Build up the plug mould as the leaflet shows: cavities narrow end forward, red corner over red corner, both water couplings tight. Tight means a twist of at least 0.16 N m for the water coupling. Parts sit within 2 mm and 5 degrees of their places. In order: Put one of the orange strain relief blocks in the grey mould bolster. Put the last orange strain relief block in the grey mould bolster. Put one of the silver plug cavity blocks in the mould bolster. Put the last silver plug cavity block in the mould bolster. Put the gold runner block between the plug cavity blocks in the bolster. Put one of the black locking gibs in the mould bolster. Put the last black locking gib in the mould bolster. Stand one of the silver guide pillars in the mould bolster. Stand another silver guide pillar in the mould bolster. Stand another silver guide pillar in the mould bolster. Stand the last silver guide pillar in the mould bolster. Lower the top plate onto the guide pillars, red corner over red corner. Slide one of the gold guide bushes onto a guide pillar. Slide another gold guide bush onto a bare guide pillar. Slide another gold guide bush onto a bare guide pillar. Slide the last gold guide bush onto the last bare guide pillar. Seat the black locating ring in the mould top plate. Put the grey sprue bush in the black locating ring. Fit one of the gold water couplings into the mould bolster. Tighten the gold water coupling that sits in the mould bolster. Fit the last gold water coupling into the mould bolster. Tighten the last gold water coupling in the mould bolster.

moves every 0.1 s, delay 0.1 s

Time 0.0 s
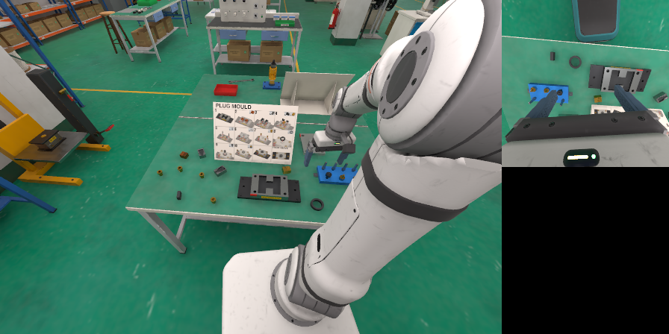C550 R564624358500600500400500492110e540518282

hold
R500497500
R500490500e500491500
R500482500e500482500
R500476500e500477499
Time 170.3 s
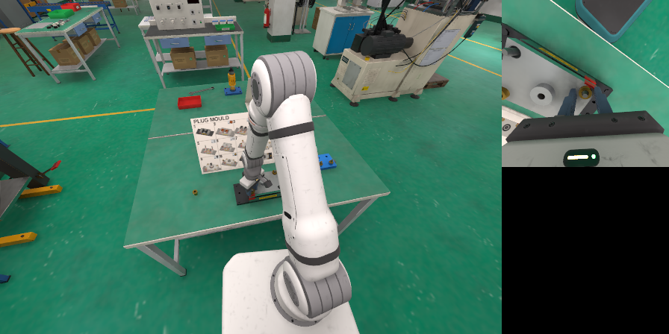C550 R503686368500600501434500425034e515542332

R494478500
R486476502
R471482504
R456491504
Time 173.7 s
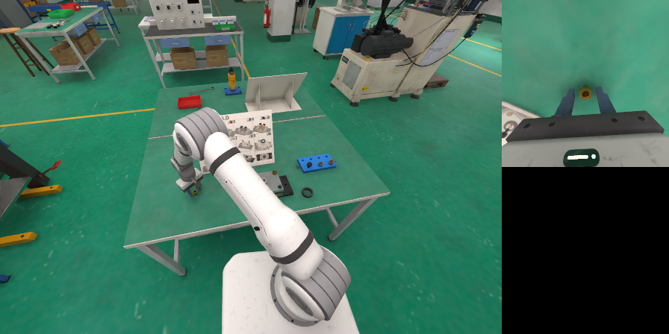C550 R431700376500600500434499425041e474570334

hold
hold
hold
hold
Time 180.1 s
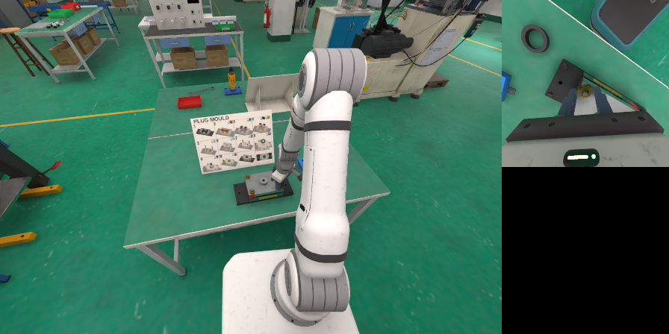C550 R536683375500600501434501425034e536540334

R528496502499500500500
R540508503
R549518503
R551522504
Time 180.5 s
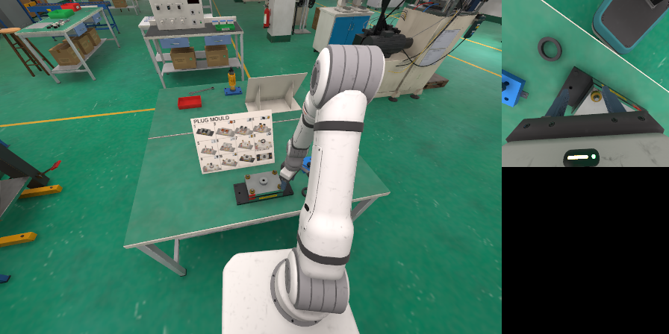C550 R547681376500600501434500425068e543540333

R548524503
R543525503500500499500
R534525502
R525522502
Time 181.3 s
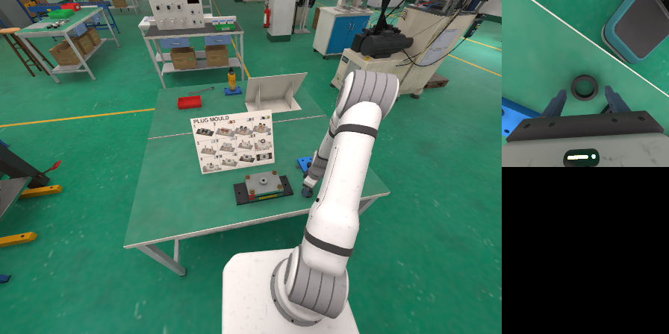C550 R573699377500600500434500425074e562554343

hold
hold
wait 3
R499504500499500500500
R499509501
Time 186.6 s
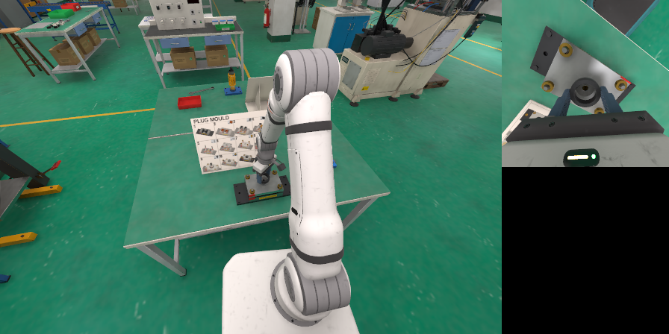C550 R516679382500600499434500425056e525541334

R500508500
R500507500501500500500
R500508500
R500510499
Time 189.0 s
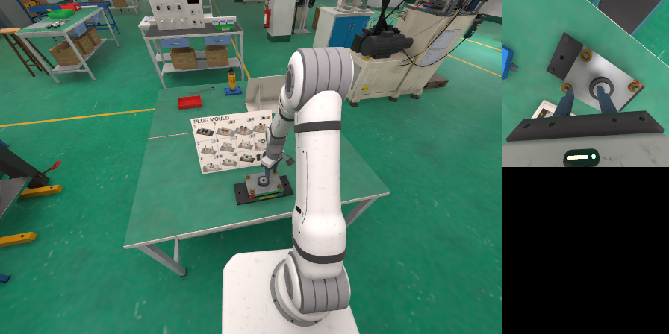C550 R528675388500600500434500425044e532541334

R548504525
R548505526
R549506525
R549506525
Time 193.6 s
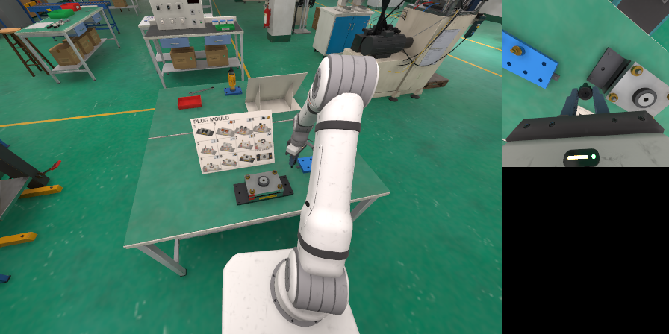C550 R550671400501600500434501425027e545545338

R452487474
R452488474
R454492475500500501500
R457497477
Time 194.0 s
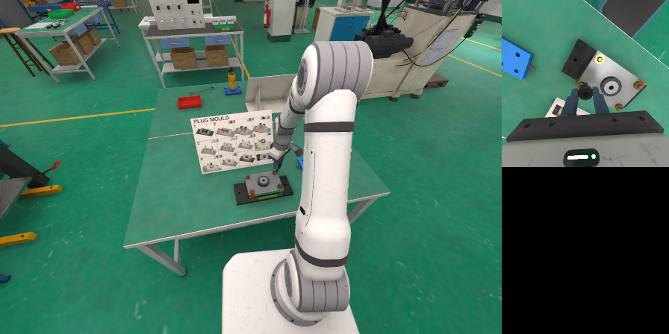C550 R530666390501600500434501425027e534537330

R465505482
R475510487
R486512493
R494510497
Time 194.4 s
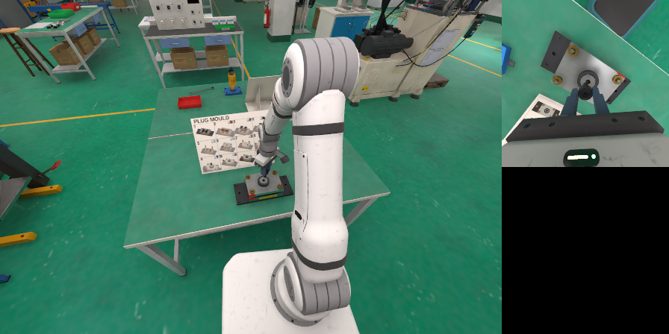C550 R517668383500600500434500425027e527535326

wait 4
R500500500
hold
hold
hold
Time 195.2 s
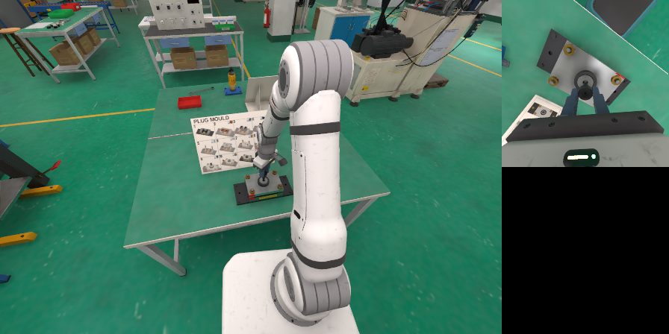C550 R516671382500600500434500425027e526536328

hold
R500503499
R500507499
R500509500
R500508500501500499500
R500509500
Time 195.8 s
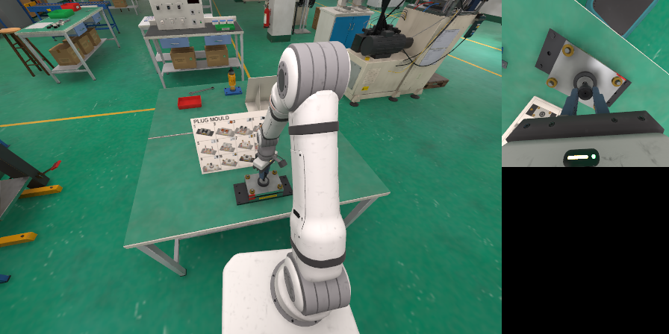C550 R516673382500600500434500425027e526538330

R500512500
R500516500
R500516500
R500512500
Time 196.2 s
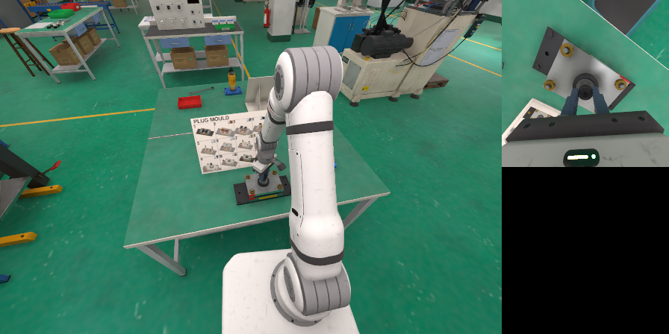C550 R516678382501600501434501425027e525540333

R500507499
R500504499
hold
hold
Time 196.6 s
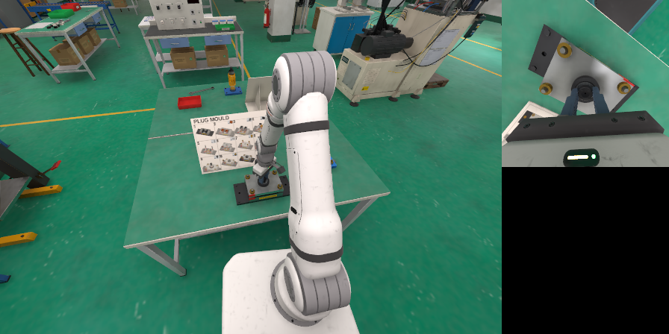C550 R516682382501600501434501425027e524542336

R500501499500500500510
hold
hold
R500500500
hold
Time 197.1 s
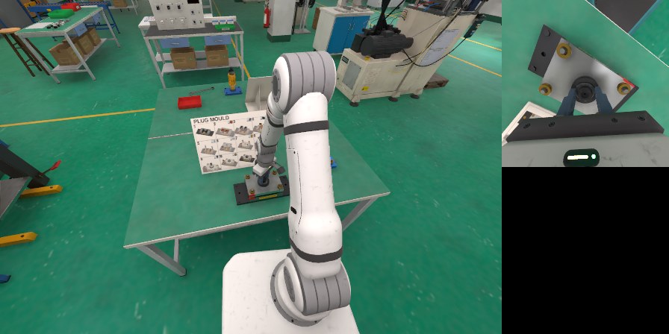C550 R517682382501600501434501425037e524543336

hold
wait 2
R500492500
R502484501499500500504
R510476504499499500500
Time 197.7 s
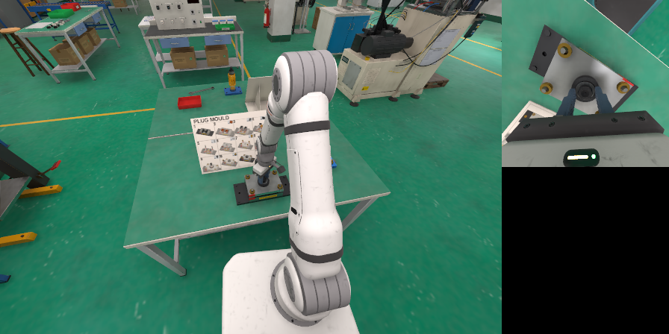C550 R517680382501600501434501425037e525542335

R521474509500497500500
R536480516500495500500
R546489521500492500500
R552498524499490500500
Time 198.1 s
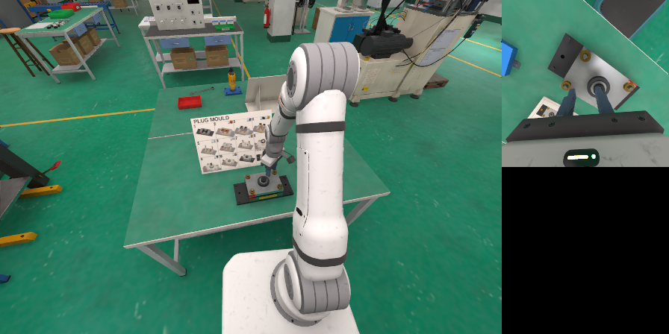C550 R527671387500600501438501421037e530538331

R553502525499490500500
R552504524500490500500
R552506524500490500500
R552507524500490499500
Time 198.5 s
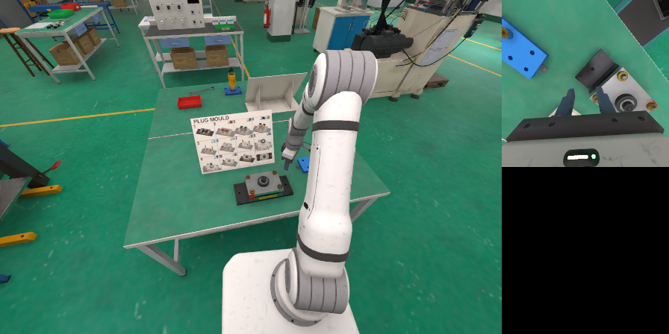C550 R549672397499600500451500413041e542542336

R552507524500490499500
R552507524501490499500
R552507523501490500500
R552509523500490500500
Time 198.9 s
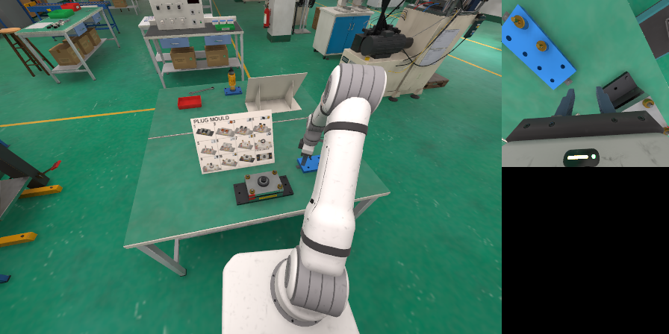C550 R571675407500600500464500407041e553550342

R551512524500490499500
R547516523500491499500
R542518520501492499500
R532521514501495499500
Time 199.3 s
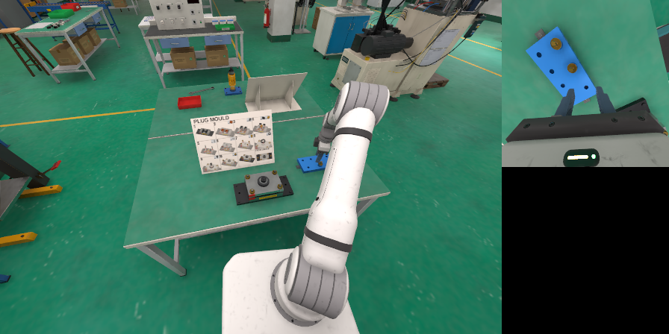C550 R591681417500600499477499403041e564562348

R521522510
R511518505500499500500
R504512502
R501506500
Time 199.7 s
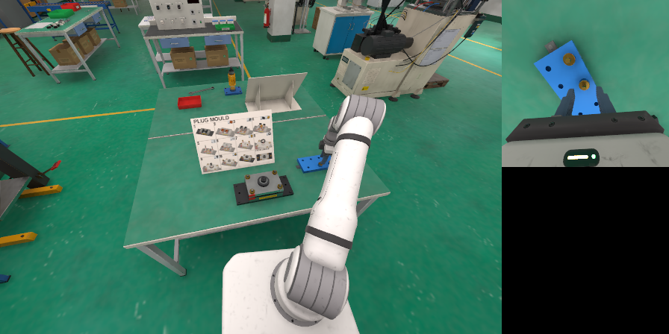C550 R599689420500600499481499402041e571572352

hold
hold
hold
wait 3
R499504501
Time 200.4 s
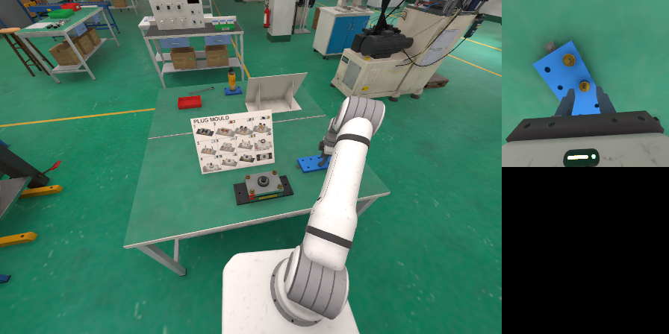C550 R599690420500600500481500402041e571573353

R499509502
R499516502
R500519501
R500516500
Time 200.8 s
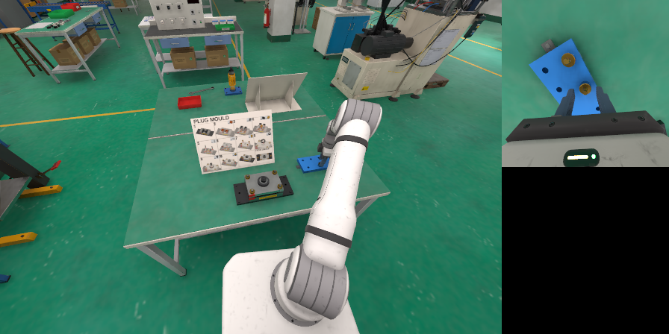C550 R599694421500600500481499402041e571576354

R500510499
R500504500
hold
hold
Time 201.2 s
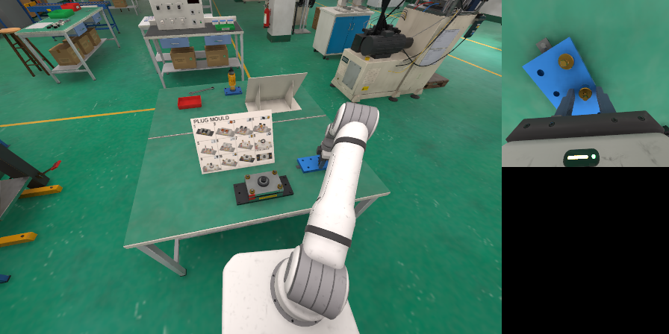C550 R599698421500600500481500402041e572579356

R500500500500501500460
hold
hold
hold
hold
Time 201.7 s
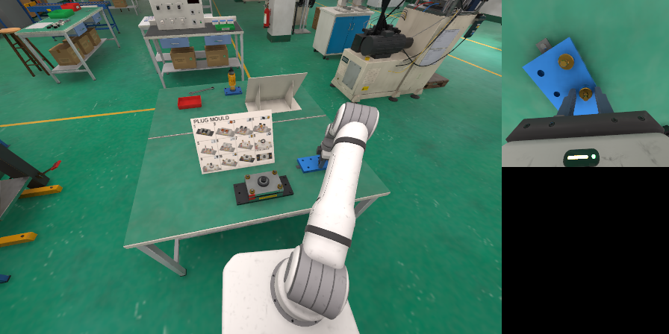C550 R599698421500600500480500402031e572579356

hold
hold
hold
R500492499
R499485498500499500500
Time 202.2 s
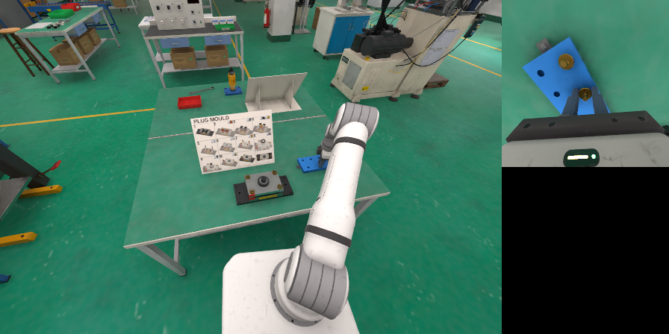C550 R599698421500600500480500402024e572579356

R491477494501495500500
R481476488500489500500
R469480481500478500500
R462488476500469500500
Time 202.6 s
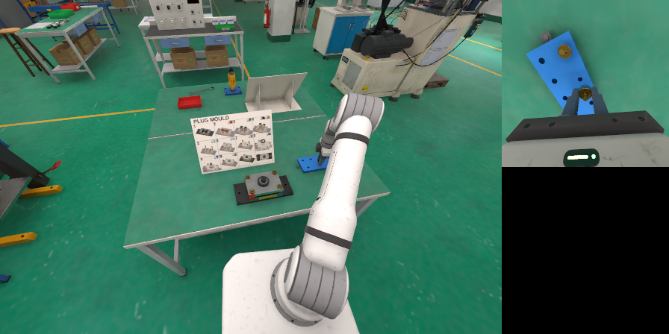C550 R594689418500600500491500400024e569571353

R457494473500464500500
R456497473499463500500
R456499473499463500500
R456500472500463500500
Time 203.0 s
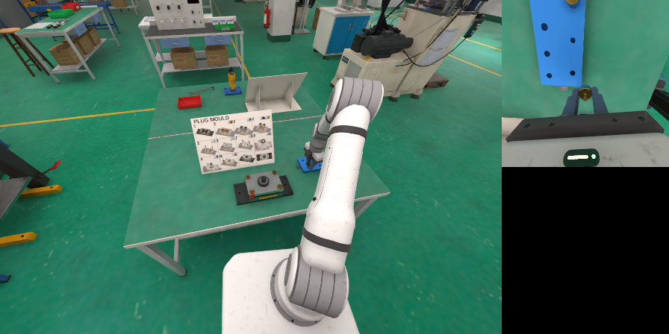C550 R576687407500600500542500409024e560559348

R456501472500463500500
R457502473500464500500
R462505476499467500500
R467507479499473501500
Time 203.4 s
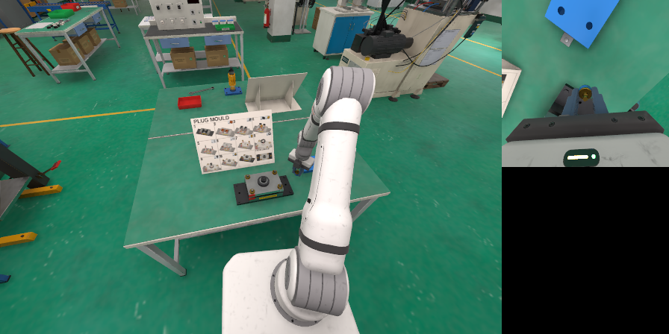C550 R558688395501600501582500442024e550552345

R472510483500482501500
R478513486500490500500
R487514491500495500500
R494511497
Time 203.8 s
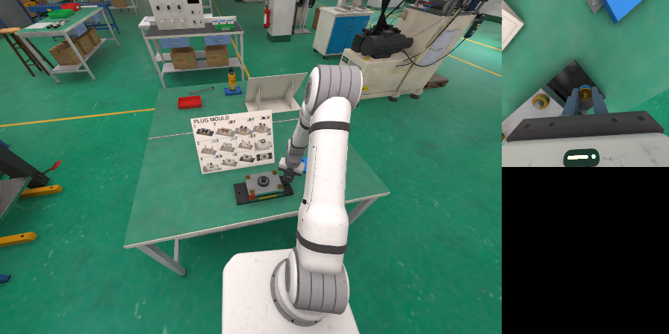C550 R547693389500600500593500463024e544551345

R499505499
hold
hold
hold
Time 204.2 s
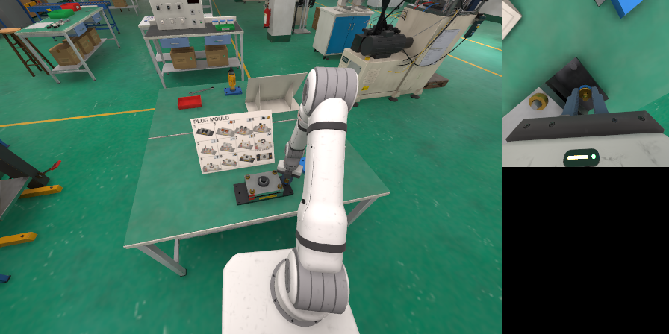C550 R547695388500600500593500464024e543553346

hold
R500500500
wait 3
R500503500
R500506501
R500508501
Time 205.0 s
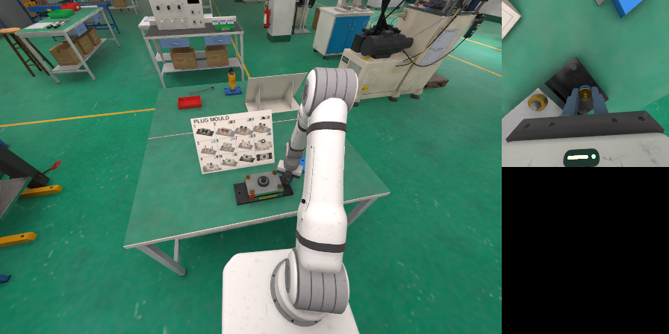C550 R547696388500600500593500464024e543553347

R500506501
R500505500
R500504499
hold
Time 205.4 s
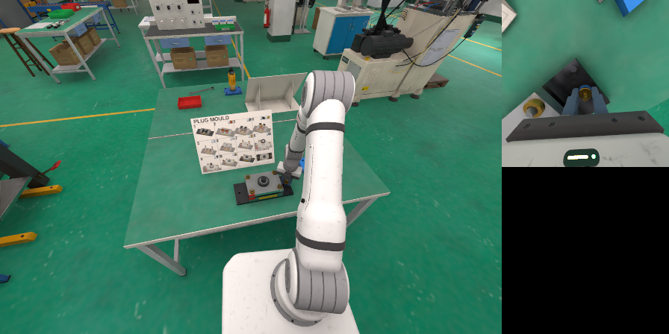C550 R547698389500600500593500464024e543555349

R500502500
hold
hold
R500501500500523500500
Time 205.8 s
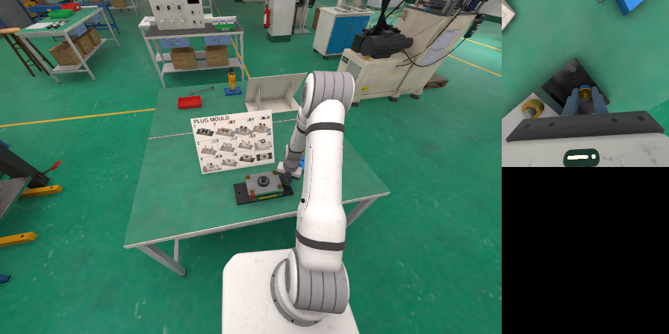C550 R547699389500600500593500464024e543556349

R500502500500546500500
R499502500500557501500
R500502500500558501500
R500502500500558501500
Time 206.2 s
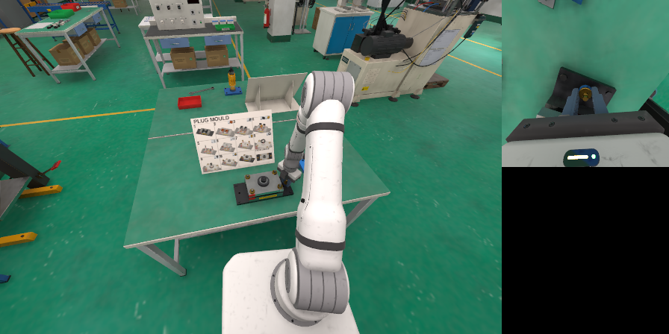C550 R546699389500600500555500417024e543556349

R500502500500558500500
R500502500500559500500
R500502500500559501500
R500502500500558501500
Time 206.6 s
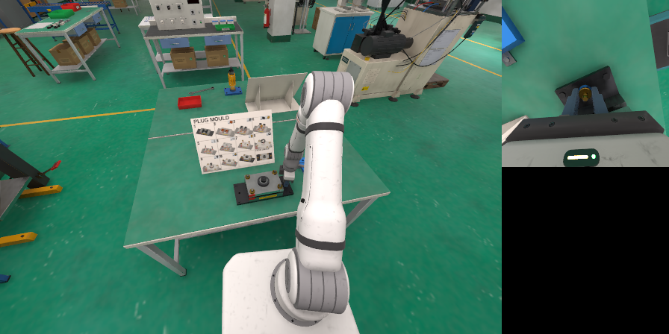C550 R546699389500600500476500403024e543556349

R500502500500558500500
R500502500500558500500
R500502500500558501500
R500502500500558501500
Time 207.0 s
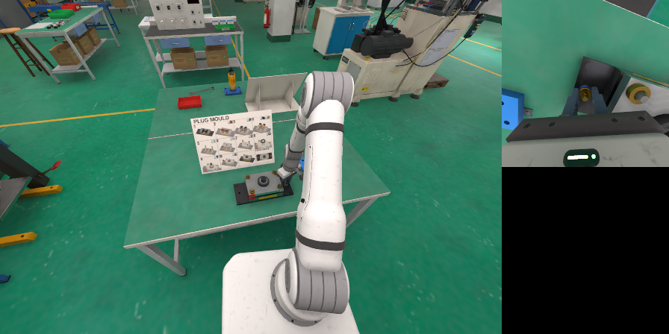C550 R547699389500600500412500452024e543556349

R500502500500559500500
R500502500500559500500
R500502500500558501500
R499502500500558501500
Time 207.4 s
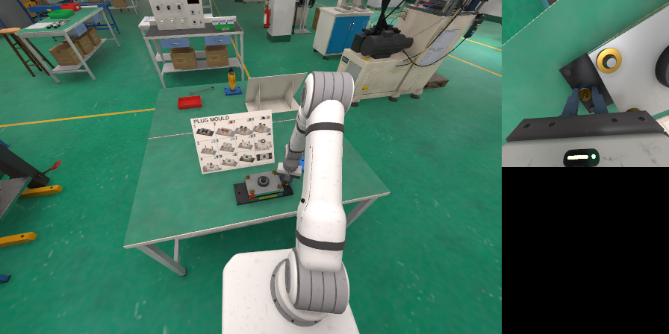C550 R547699389500600500405500532024e543556349

R499502500500558500500
R499502500501558500500
R499502500501558500500
R499502500500558501500
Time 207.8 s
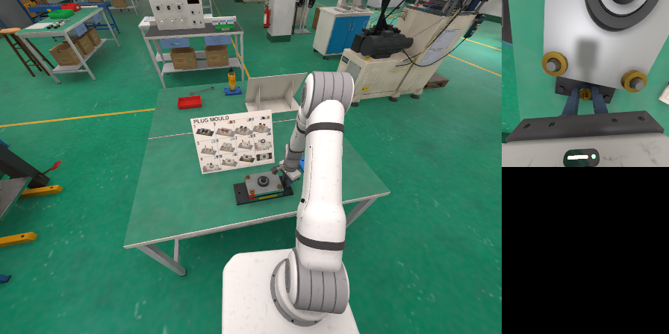C550 R547699389501600500460500591024e543556349

R499502500501559501500
R499502500501559500500
R499502500500558500500
R499502500500558501500
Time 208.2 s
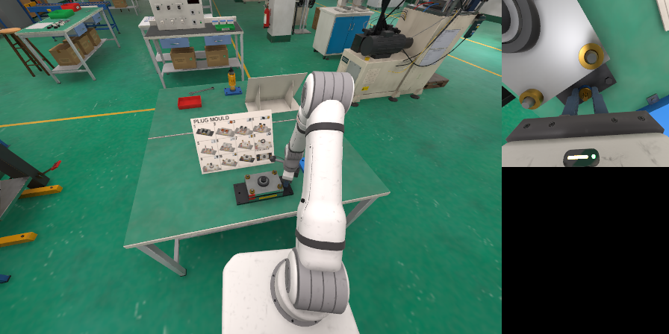C550 R547699389500600500540500591024e543556349

R499502500501558500500
R499502500501558500500
R499502500500554500500
R499502501500536500500
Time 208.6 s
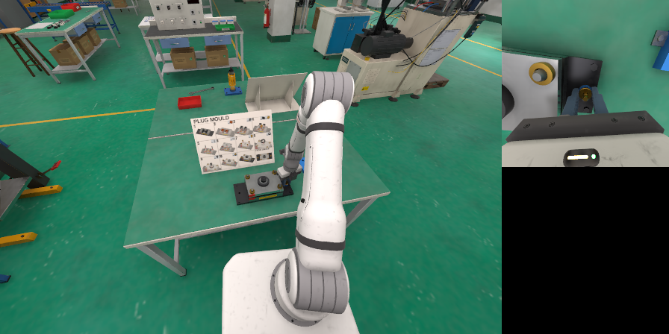C550 R547699389500600500594500533024e543556349

hold
hold
hold
R500502501500500500510
hold
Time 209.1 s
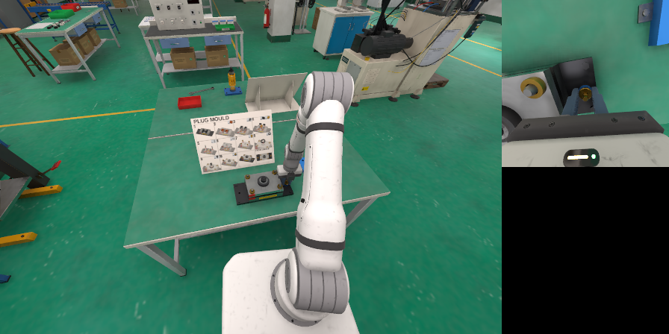C550 R547699389500600499599500512024e543556349

hold
hold
R500499499501488500500
R500499499500466500500
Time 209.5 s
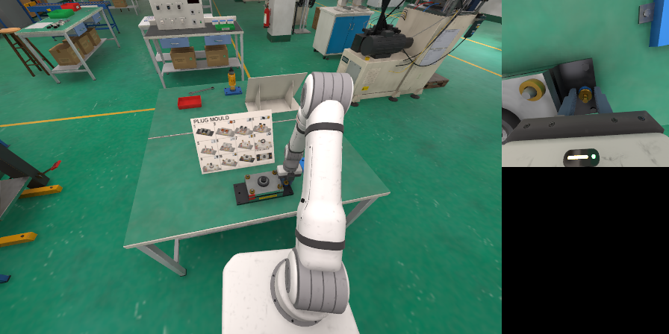C550 R547699389500600500599500513034e543556349

R500500500500449500500
R500500500500443500500
R500500500500442500500
R500499500500442500500
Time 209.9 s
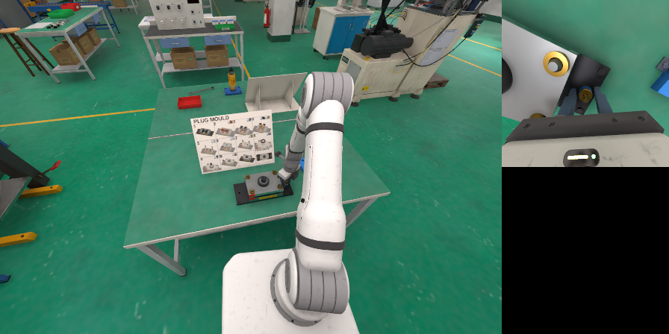C550 R547699388500600500566500575034e543556349

R500500500500442500500
R500500500500442500500
R500500500500442500500
R500500500500442500500
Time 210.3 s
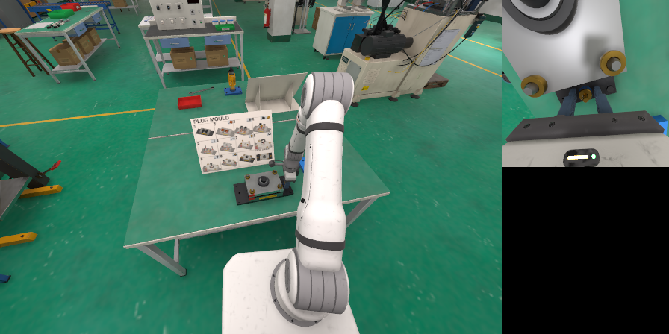C550 R547699389500600500489500599034e543556349

R500500500500442499500
R500500500500442499500
R500500500500442500500
R500500500500442500500
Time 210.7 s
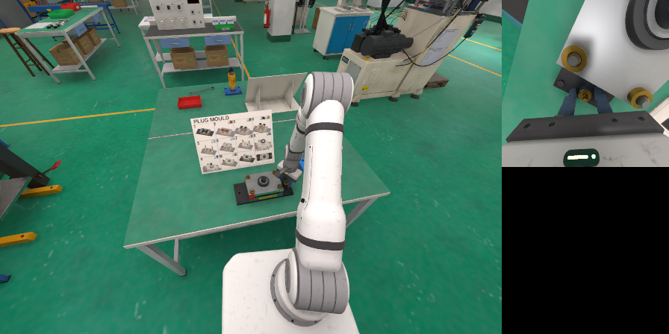C550 R547699389500600500419500559034e543556349

R500499500500442500500
R499499500500442499500
R500500500500442499500
R500500500500442500500
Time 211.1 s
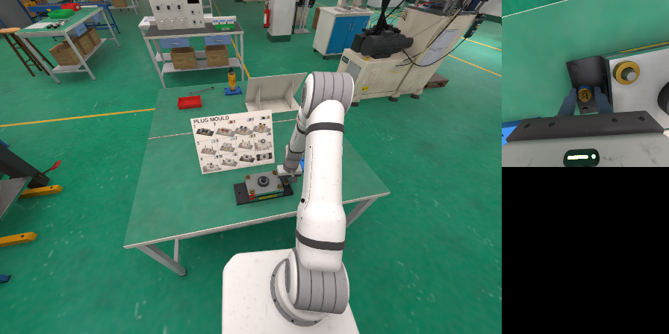C550 R546699389500600500402500480034e543556349

R500500500500442500500
R500500500500442499500
R500500500500442499500
R500500500500442500500
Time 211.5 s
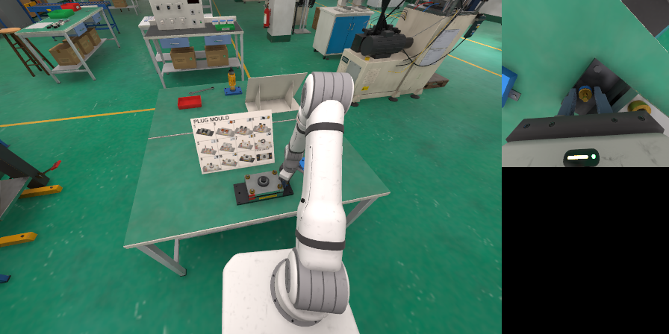C550 R547699389500600500449500414034e543556349

R500500500500442500500
R500500499500442500500
R500499500500442499500
R500499500500443499500
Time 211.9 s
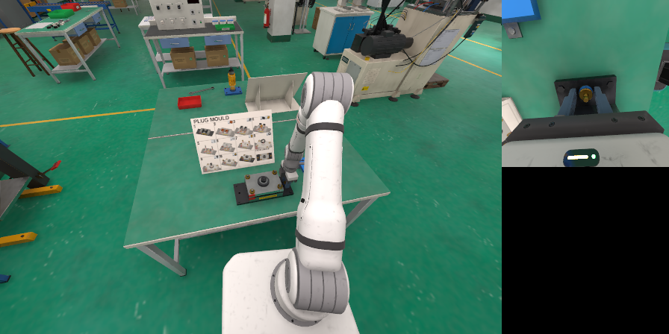C550 R547699389500600500530500405034e543556349

R500500500500443500500
R500500500500442500500
R500500500500454500500
R500499500500476500500
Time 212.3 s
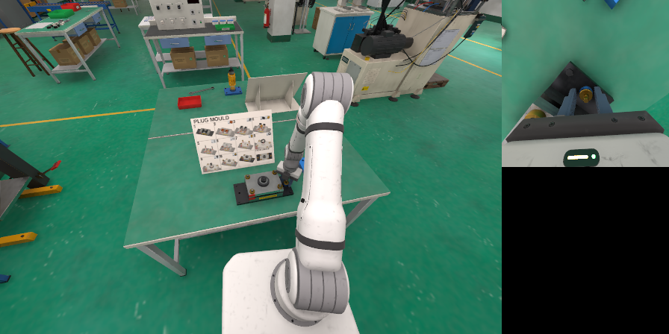C550 R546699389500600500590500456034e543556349

hold
hold
hold
R500500500500501500466
hold
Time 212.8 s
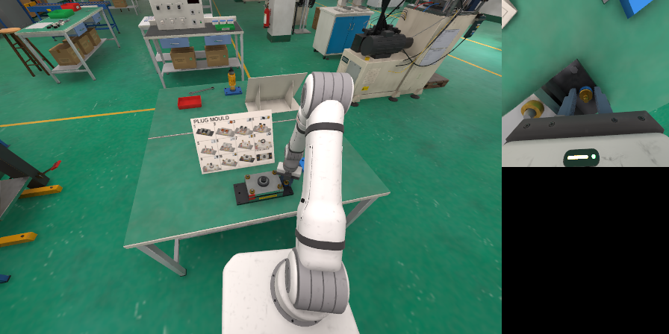C550 R547699389500600500594500467034e543556349

hold
hold
hold
hold
R499500500500512500500
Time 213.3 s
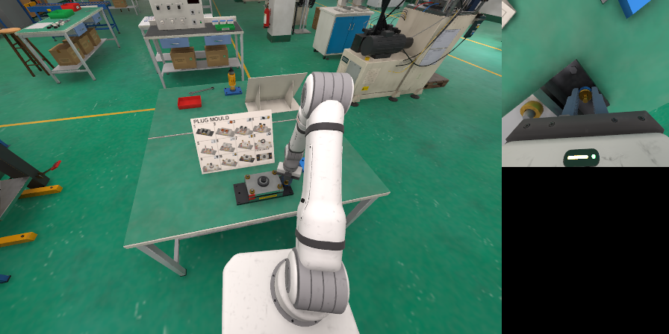C550 R547699389500600500594500467024e543556349

R499500500500534500500
R499500500500551500500
R499500500500558500500
R498500500500559500500
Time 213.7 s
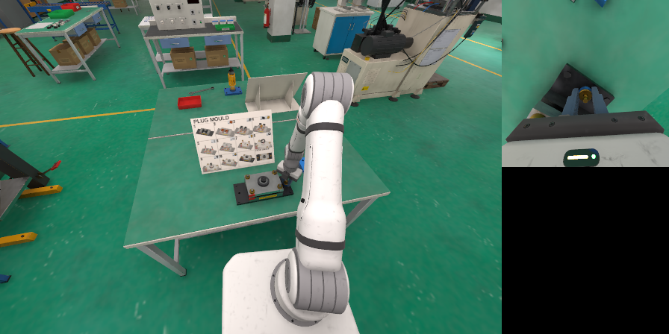C550 R547699389500600500573500432024e543556349

R498500500500558500500
R498500500500558500500
R498500501501559501500
R498500501501559501500
